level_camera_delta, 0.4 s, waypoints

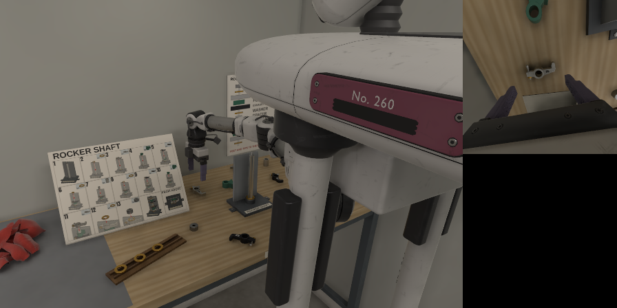R -135 558 1167, -3 100 3, 55 4 -84, 96. Base. Camera 654, 0 38 93, 100 -1 0

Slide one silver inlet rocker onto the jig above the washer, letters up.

R500581501497508498500
